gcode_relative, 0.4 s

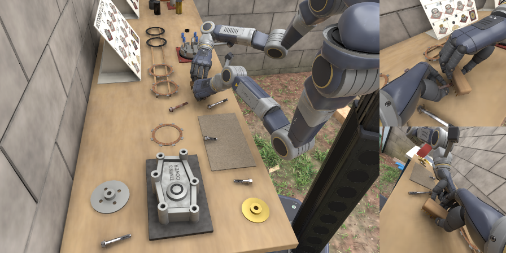R 460 -222 43, -3 42 -91, -7 90 42, 26, tips 15 24 124, 22 66 126, 4 65 126, -13 65 122, -26 60 108. L 445 -180 15, 4 -45 -89, -100 -8 0, 0, tips 16 -35 124, 16 -56 125, 7 -44 67, -10 -41 59, -21 -40 54. Base. Camera 239 748 718, 20 -70 -68, -96 -28 1

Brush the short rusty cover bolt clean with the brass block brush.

T1 G91 G1 X-33.6 Y-1.8 Z0.5 A0.0 B0.0 C0.0 S11.6
T1 M100 (little) -1.2 1.4 1.1
T2 G91 G1 X0.1 Y-0.1 Z0.0 A0.0 B0.0 C0.0 S0.0
T2 M100 (thumb) 0.1 -2.3 -0.8
T2 M100 (index) 0.6 1.7 -0.6
